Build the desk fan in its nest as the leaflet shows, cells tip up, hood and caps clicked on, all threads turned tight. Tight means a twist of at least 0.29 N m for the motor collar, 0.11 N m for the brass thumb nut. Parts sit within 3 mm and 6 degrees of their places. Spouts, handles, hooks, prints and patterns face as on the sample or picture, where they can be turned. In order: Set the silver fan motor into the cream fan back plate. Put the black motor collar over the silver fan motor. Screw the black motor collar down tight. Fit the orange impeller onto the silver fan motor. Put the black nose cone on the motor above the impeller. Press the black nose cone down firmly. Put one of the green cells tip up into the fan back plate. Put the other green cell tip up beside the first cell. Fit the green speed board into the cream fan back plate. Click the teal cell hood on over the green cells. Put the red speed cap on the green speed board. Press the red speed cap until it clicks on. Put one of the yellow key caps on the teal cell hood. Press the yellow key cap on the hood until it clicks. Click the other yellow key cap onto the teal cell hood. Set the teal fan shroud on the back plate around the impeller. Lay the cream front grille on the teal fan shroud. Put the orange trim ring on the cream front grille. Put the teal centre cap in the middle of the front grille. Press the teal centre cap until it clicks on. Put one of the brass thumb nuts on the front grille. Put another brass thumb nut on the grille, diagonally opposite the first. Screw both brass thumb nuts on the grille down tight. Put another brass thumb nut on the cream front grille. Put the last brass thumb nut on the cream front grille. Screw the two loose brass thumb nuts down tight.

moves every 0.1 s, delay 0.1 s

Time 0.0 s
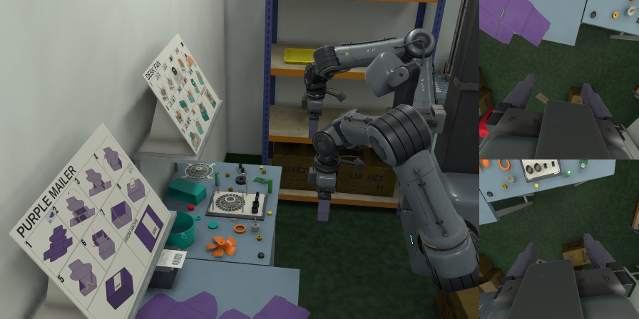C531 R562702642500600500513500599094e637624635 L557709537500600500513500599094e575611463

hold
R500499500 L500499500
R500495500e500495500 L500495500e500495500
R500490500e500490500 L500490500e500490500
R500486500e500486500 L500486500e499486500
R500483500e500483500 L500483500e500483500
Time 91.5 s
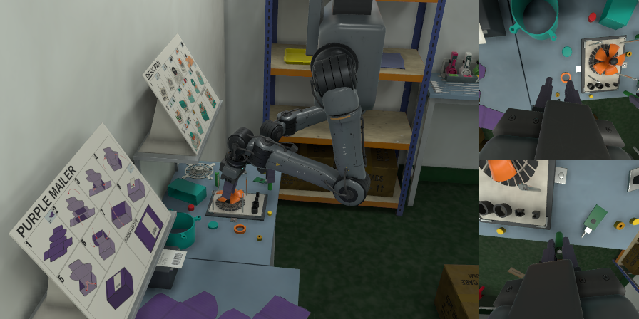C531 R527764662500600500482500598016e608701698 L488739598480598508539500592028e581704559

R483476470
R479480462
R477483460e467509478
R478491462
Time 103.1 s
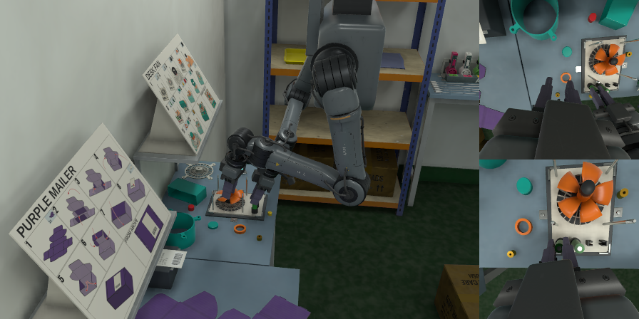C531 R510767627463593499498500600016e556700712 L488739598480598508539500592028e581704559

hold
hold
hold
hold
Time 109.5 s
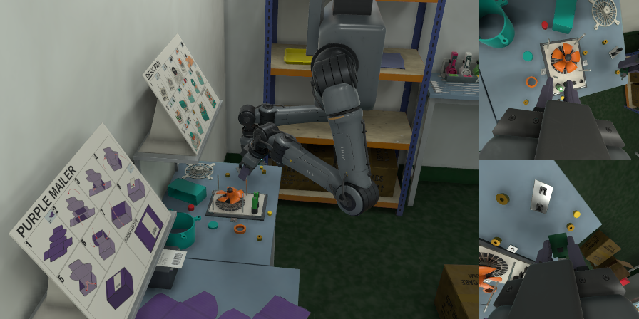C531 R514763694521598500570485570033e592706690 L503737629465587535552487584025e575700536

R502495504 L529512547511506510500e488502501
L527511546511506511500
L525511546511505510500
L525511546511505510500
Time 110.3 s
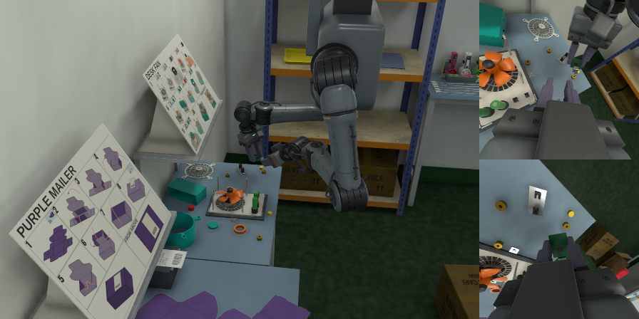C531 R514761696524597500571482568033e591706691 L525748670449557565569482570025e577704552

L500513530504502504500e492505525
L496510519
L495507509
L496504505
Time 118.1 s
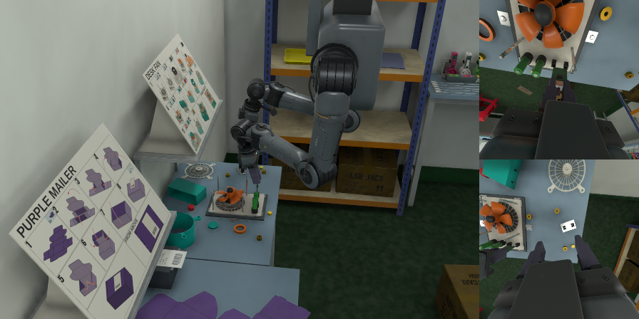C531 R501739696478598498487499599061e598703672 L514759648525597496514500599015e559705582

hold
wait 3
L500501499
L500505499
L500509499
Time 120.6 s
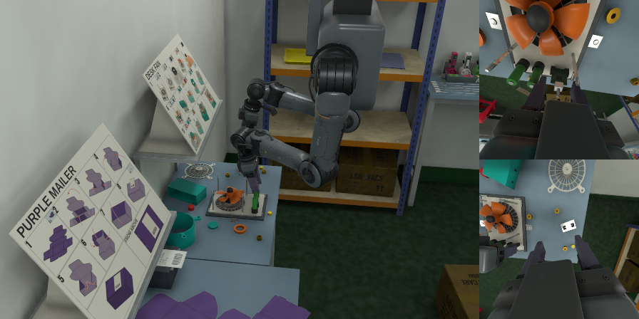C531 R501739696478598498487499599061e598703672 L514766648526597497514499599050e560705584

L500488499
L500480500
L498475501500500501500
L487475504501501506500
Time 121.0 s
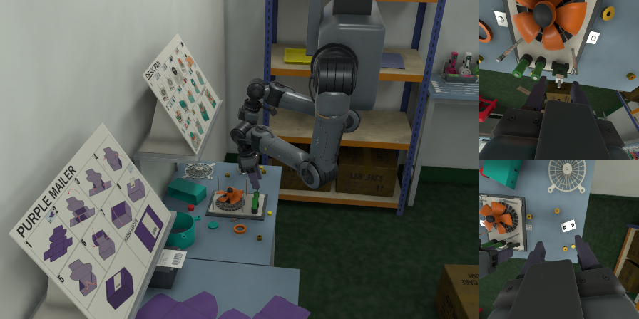C531 R502739696478598498487500599061e598703672 L514758648525597497514499599050e559705582

L475478508502502511500
L468483510503503514500
L464488512504504515500
L463493512504504515500
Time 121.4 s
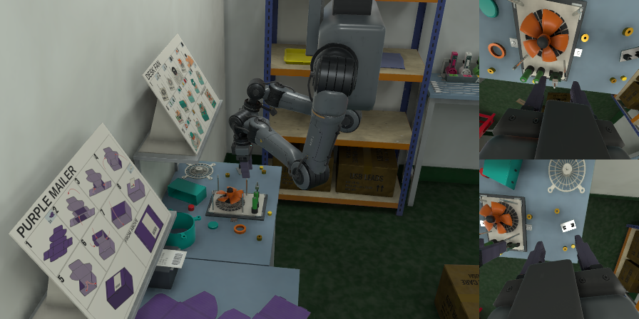C531 R501739696478598498487499599061e598703672 L501750652505600501519498598050e550705580

L463498512504504516500
L462506514504505516500
L462514514504506515500
L461523511505507514500
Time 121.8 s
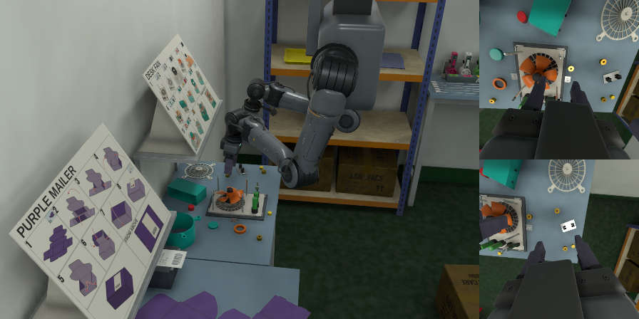C531 R501739696478598498487499599061e598703672 L484752658482598507527498596050e543704579

L459528507506509513500
R500500500 L458525500506510513500
L456517494505510513500
L457509488504509512500
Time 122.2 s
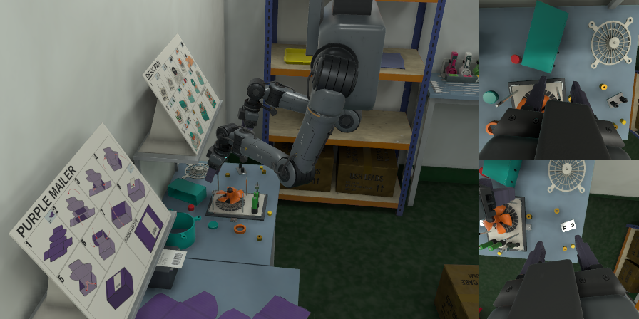C531 R502739696478598498487499599061e598703672 L465762658465592518540498591050e540703578

L461504486503508510500
L474506489502506507500
L486508493502503504500
L495509497501501502500
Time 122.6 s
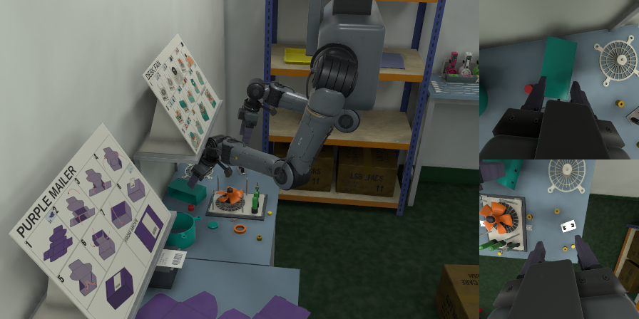C531 R501739696478598498487499599061e598703672 L453765654457587524549500587050e538703575

L499507499
L500504500
hold
hold
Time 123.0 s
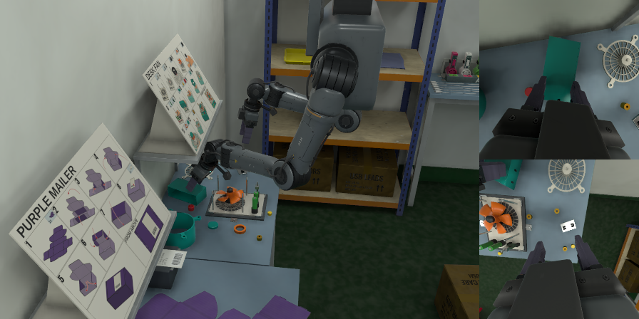C531 R501739696478598498487499599061e598703672 L452767653456587524549500587050e537703575

hold
L501500500500500500533
hold
L500500500
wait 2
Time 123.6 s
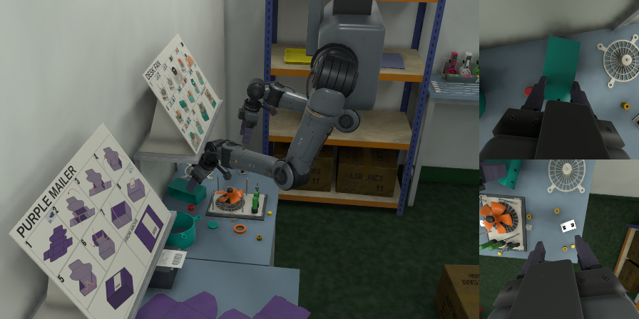C531 R501739696478598498487499599061e598703672 L452767654456587524549500587064e538703575

hold
hold
hold
L500501500
L500503500
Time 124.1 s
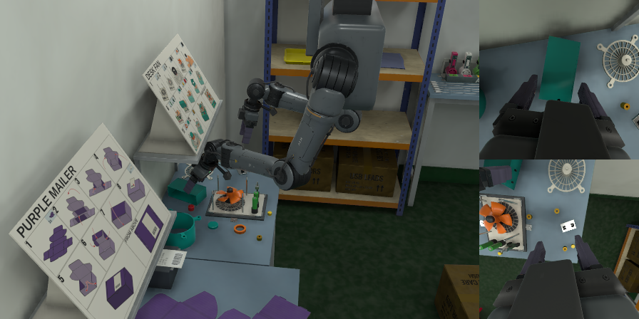C531 R501739696478598498487499599061e598703672 L452767654456587524549500587083e538703575

L500505500
L500508500
L500510499
L500510499
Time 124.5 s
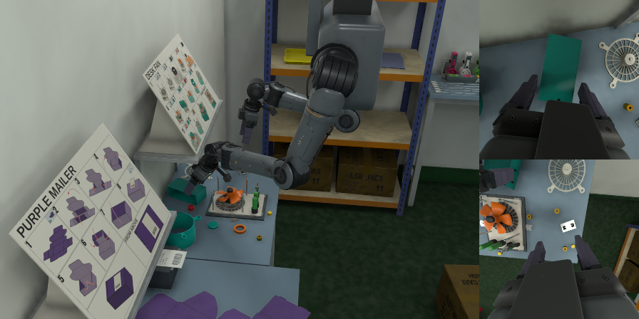C531 R501739696478598498487499599061e598703672 L452770653456587524549500587083e537703576

L500508500
L499504500
L499502500
hold
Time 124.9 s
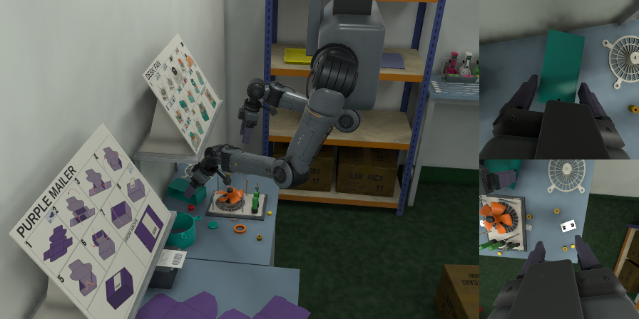C531 R501739696478598498487499599061e598703672 L452773653456587524549500587083e537702577

hold
hold
L500500500500500500493
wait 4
L500500500500500500493
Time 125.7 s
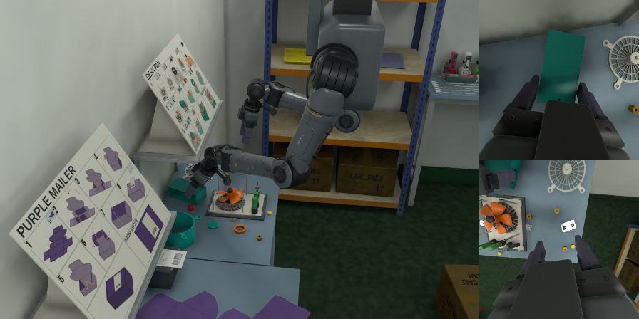C531 R501739696478598498487499599061e598703672 L452773653456587524549500587076e537702577

hold
L500500500500500500493
hold
L500500500500500500493
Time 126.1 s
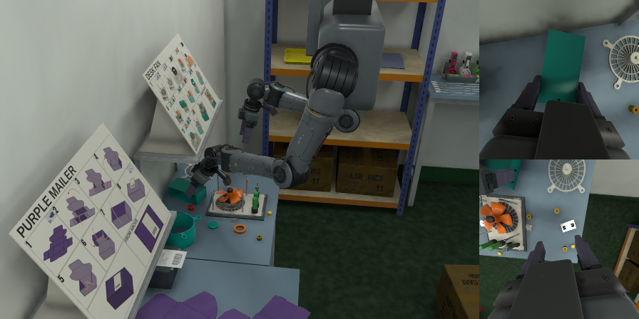C531 R501739696478598498487499599061e598703672 L452773653456587524549500587069e537702577

R500499497 L500497500500500500504
R500496492499501500500 L500491499
R501494481498501500500 L499484493504500500500
R502493467497501501500 L498478482509499500500
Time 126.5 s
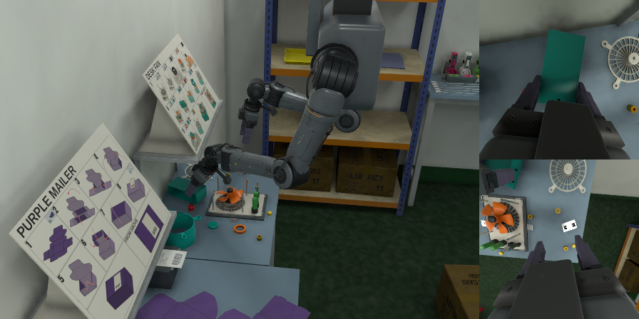C531 R502737693478598497488500599061e599703673 L452770653456586525549499587069e539703575

R504495455495502501500 L498475471513499501500
R505497448494502501500 L498476466516499502500
R505497445493502502500 L499479463517499502500
R506497445492503502500 L500481462517498503500e528502479
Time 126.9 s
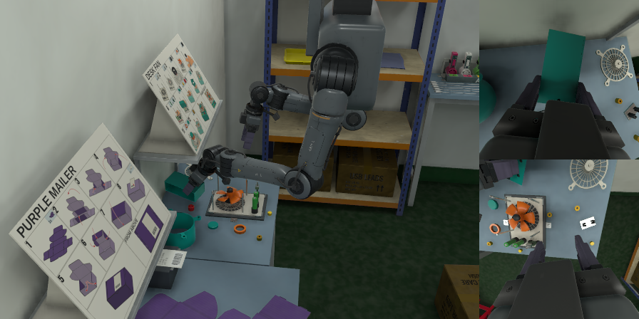C531 R503735673477597490490507599061e605702678 L451759640454578542548482586069e552706566

R508497445490504502500 L504484461517498504500e526501477
R510496445487505502500 L508487460517498505500
R513495445486505502500 L515490461517498506500
R513494445487504502500 L523493463516498506500
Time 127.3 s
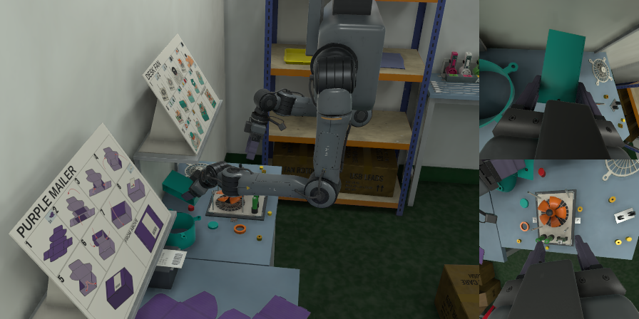C531 R508734649473593476497524597061e610700680 L454752623448562558547464581069e565706555

R511495448489503502500 L531496468516497505500
R509497450491503502500 L539499475517497504500
R507501460494502501500 L546501484517498501500
R503506474496501500500 L549502492516499497500
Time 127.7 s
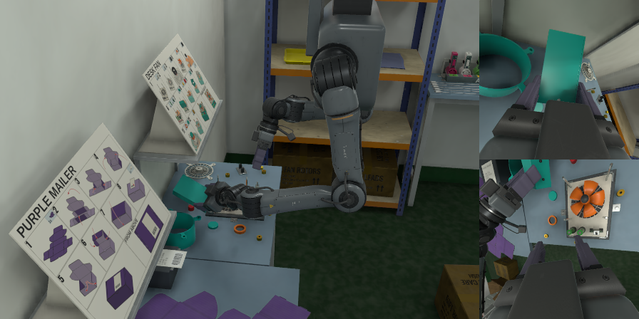C531 R513732626469588464501538593061e605703692 L470751609442542569547448571069e584702548

R499507484 L549503498516500494500
R498506492 L549502502516502492500
R498504498 L548500505515503491500e523489499
R498502500 L548499505514503490500
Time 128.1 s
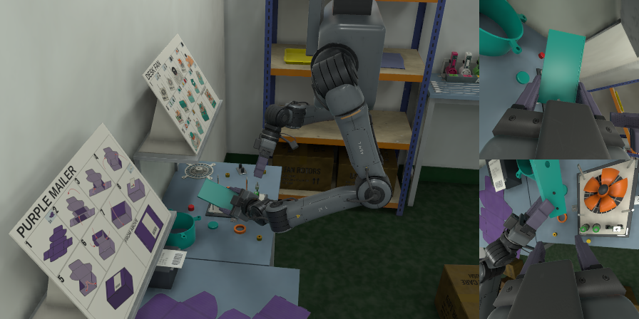C531 R513735620469587462502540592061e602703692 L492751609446530579541428556069e597696547

R500501500 L547496505512503490500
L544493504510503492500
L535491503507502494500
L522492501504501497500
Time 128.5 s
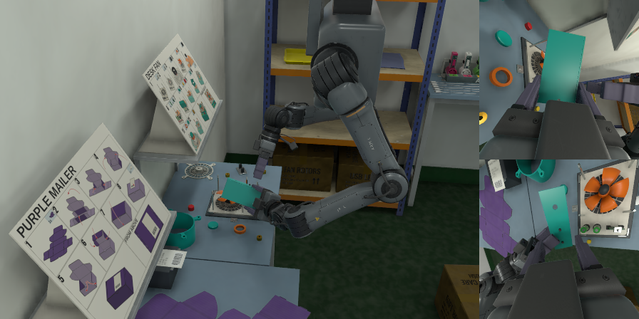C531 R513735620469587462502540592061e603703692 L512749611453522585532414541069e607690546

L511494500502501499500
R499500500
hold
hold
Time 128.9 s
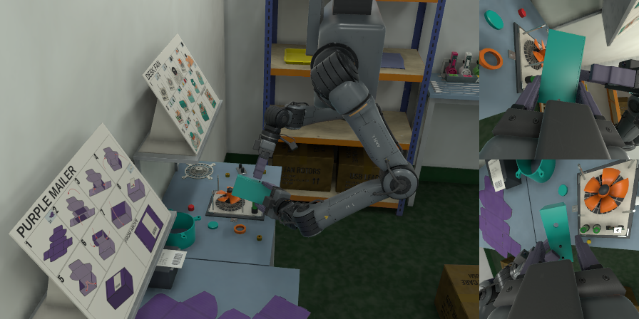C531 R513735620469587462502540592061e603703692 L516747611454521586531413538069e609689545

hold
R500503498
R499506497502501500500
R497509496
R496511496
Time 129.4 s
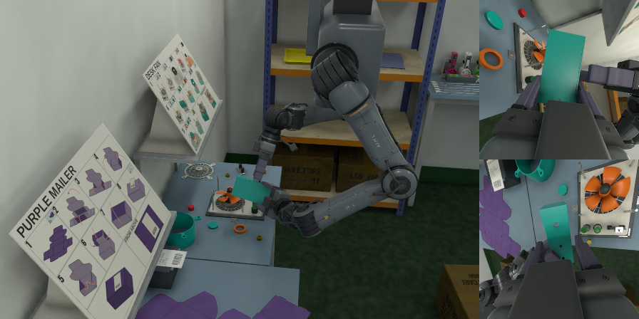C531 R512737619469588464502538592061e598704696 L516747611454521586531413538069e609689545

R497512494
R496512494
R495510496
R497508497
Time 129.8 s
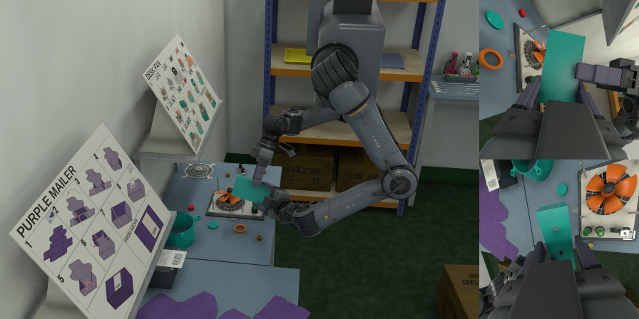C531 R510742617469588464502538592061e596705694 L516747611454521586531413538069e609689545

R499505499
hold
R500500500
hold
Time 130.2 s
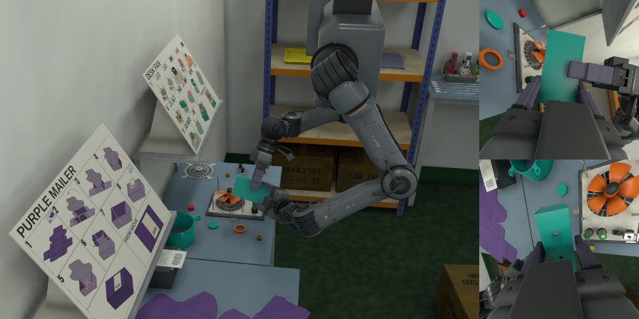C531 R510744616469588464502538592061e596705694 L516747611454521586531413538069e609689545

R500500500500500500493
hold
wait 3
R500500500500500500493
hold
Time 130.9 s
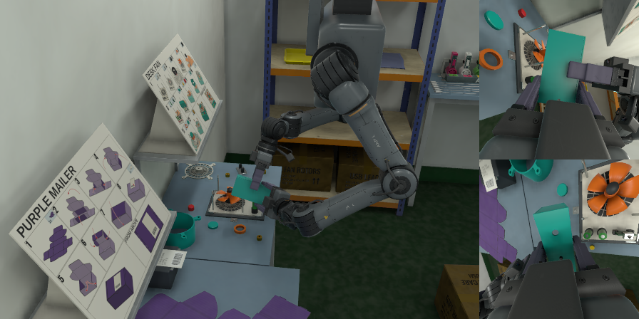C531 R510744616469588464502538592048e596705694 L516747611454521586531413538069e609689545

R500500500500500500493
hold
R500500500500500500493
R500500500500500500504
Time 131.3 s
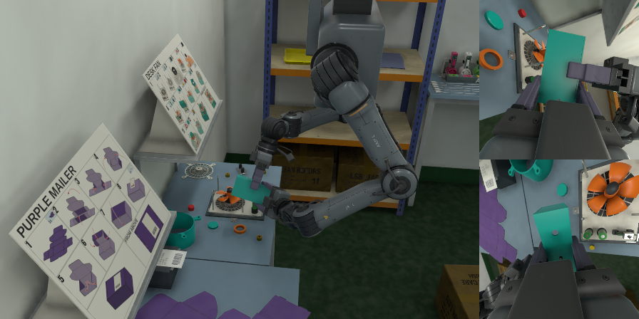C531 R510744616469588464502538592047e596705694 L516747611454521586531413538069e609689545

hold
hold
R500500500500500500500
hold
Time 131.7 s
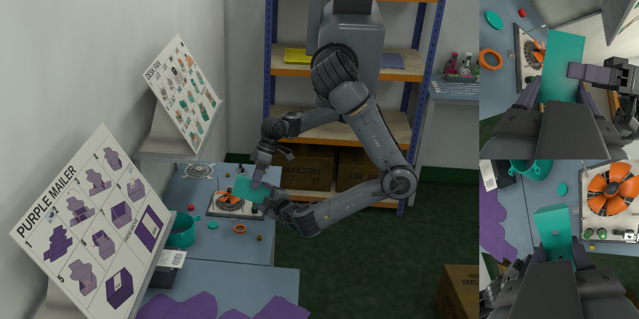C531 R510744616469588464502539592047e597704693 L516747611454521586531413538069e609689545

hold
hold
L500500500499500500513
hold
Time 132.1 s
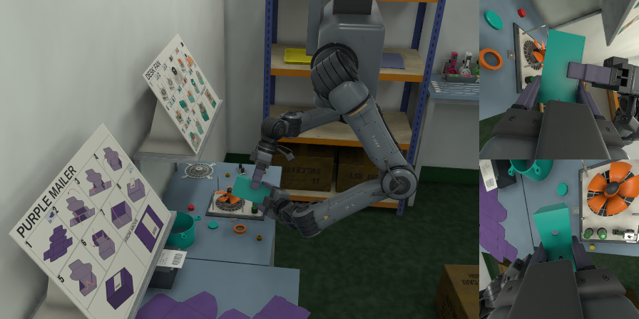C531 R510744616469588463502539592047e597704693 L516747611454521586531413538069e609689545

hold
R499500500
hold
hold
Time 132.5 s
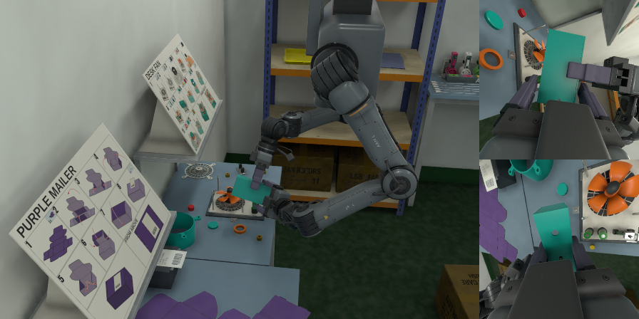C531 R510744616469588464502539592047e596705694 L516747611454521586531413538082e609689545

L502499497
L505498491
L508497484
L511495477499500500500
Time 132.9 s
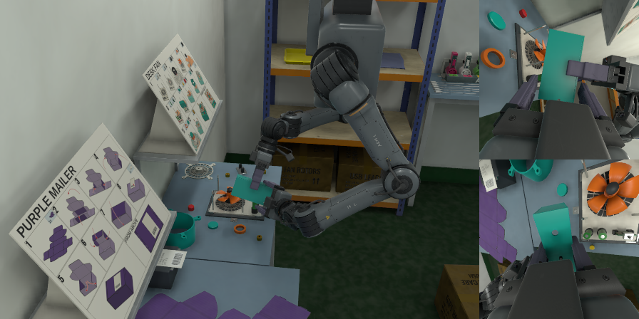C531 R510744616469588464502539592047e596705693 L518746608454522586531413538082e610687543

R500499503 L511497476494500499500
R501498509500501499500 L508501481487500499500
R501496515500504497500 L505503487483501499500
R501495520499509495500 L504504489482501498500
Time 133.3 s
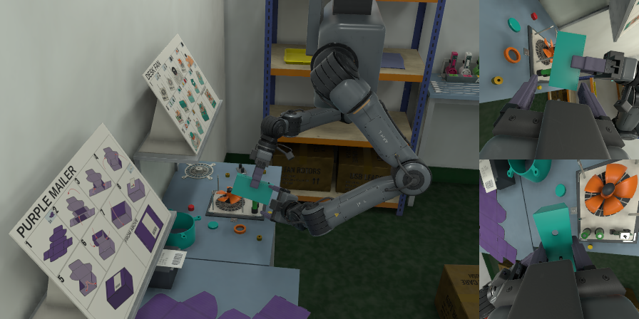C531 R510743620470589465506539592047e600704692 L522746599455537581530420553082e616681539

R501495519499513493500 L503505489482501498500
R502496515499515491500 L504505490482502498500e509492502
R501497511500515491500 L503504491481502498500
R501498508500515492500 L503503492482502497500
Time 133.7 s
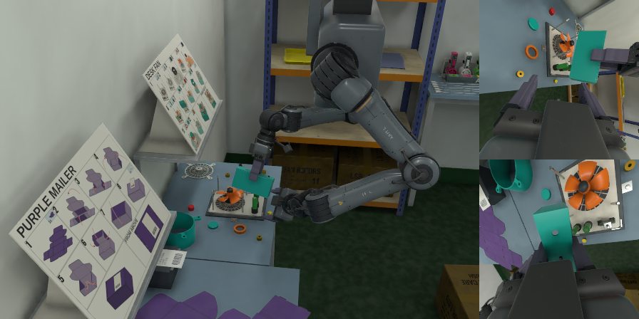C531 R511741626474592469530538588047e602703689 L524748594458560569529437572082e620677539

R501499507500515492500 L504503492482502497500
R501498505500516492500 L504503492482503497500
R501498505500516492500 L505503492482503497500
R500498506500515493500 L504503492482503497500
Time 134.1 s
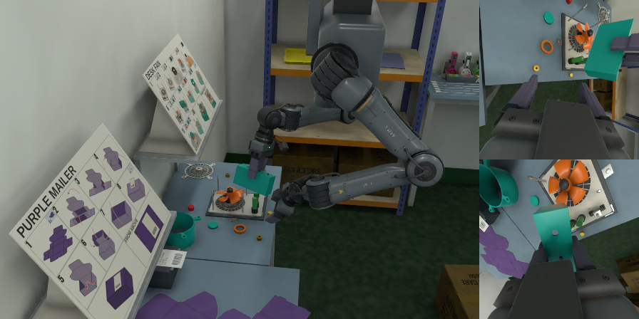C531 R511741629478594475554533577047e596705693 L525749591464578551530458586082e622675540

R501499505500516493500 L506503492483504496500
R501499505501516493500 L506502492483504496500
R500498505501516493500 L505502491482504496500
R501498506501516493500 L506502490482504496500
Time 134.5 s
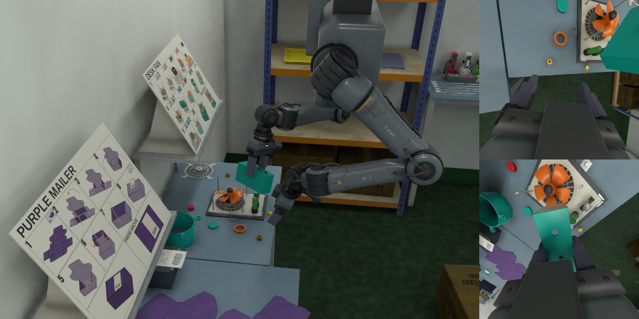C531 R511740632483597481575525561047e590705696 L528750587472591530533480592082e623676543

R502498505501516494500 L506502489485504496500
R501498505502516494500e487501505 L507502488488503497500
R500498505502516494500 L506501491493501498500
R501498504502516494500 L504500495497500499500e501498496
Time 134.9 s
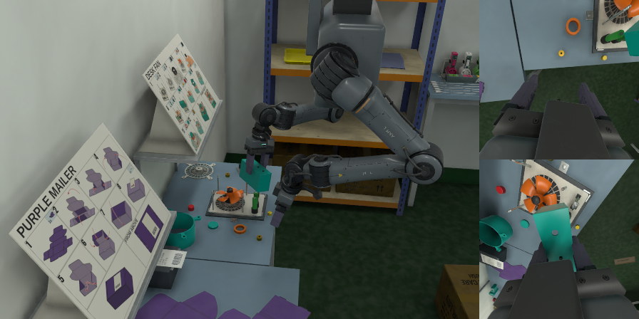C531 R512739634489599488591515538047e584706698 L531751582478597514537495593082e624674541

R501498505502516495500
R501499506502517495500
R501499506503517495500
R501500505503516496500
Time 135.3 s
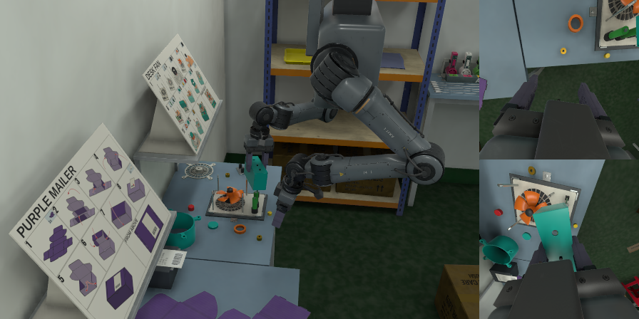C531 R512738636494600493598507517047e578706700 L531751582478597513537496593082e624674541

R501502505503516496500
R501505505503517496500
R501512504503515496500
R501522504502511497500
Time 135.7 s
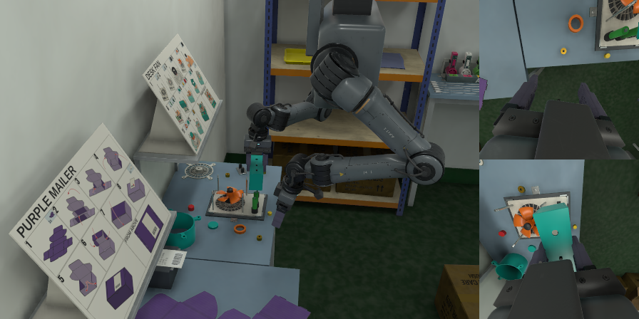C531 R513741639499600499600501492047e574706701 L531751582478597513537496593082e624674541

R501527502501506499500
R500528501
R500526500
R500523500500500500500
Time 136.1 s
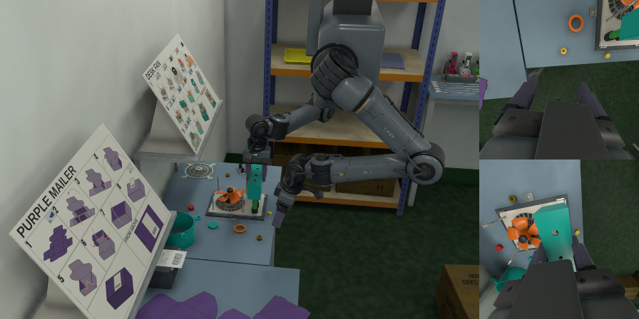C531 R513753639500600500599500487047e578706699 L531751582478597513537496593082e624674541

R500518500
R500512500
R500507500
R500505500
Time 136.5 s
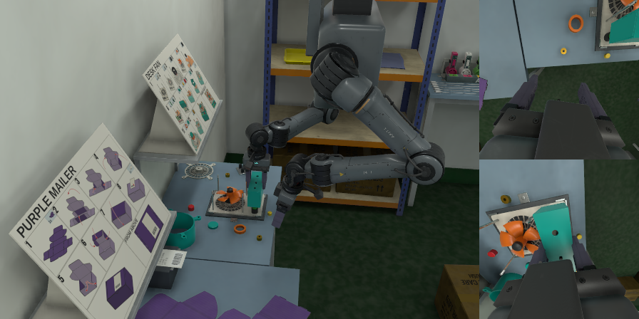C531 R513759639500600500599500487047e580706696 L531751582478597513537496593082e624674541

R500504500
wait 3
R500500500
hold
hold
R500500499
R500501498500500499500
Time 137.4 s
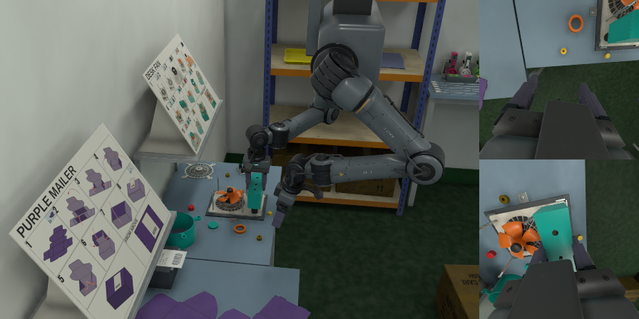C531 R513761639500600500599500487047e581706696 L531751582478597513537496593082e624674541

R500506498
R500510499
R501513500
R501513500
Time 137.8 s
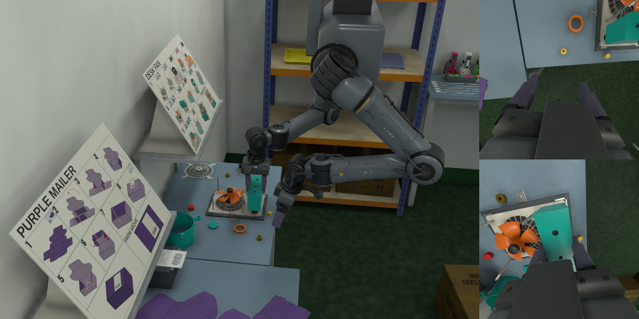C531 R513764639501600500599499487047e582707694 L531751582478597513537496593082e624674541

R500511500
R500509500
R500509500
R500511500
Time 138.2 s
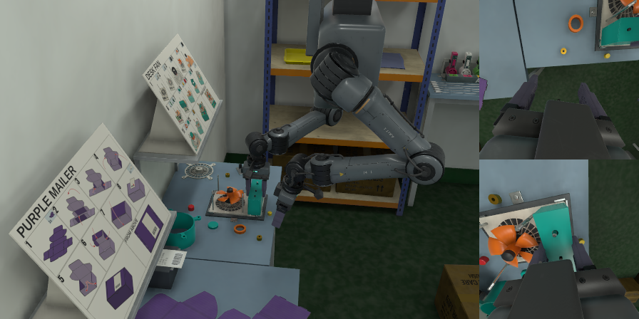C531 R513768639501600500599499487047e583706692 L531751582478597513537496593082e624674541

R500514500
R500516500
R500517500
R500516500
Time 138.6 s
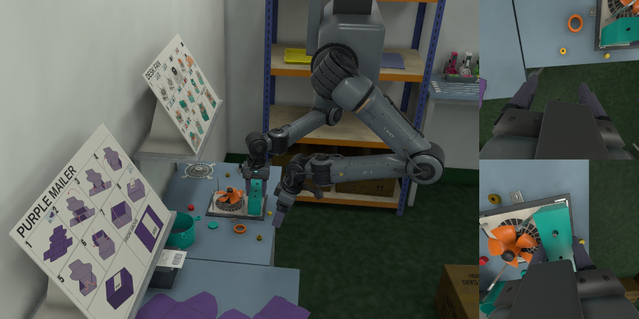C531 R513768639501600500599499487047e583706692 L531751583478597514537495593082e624674541

R500509500
R500503500
R500502500
hold
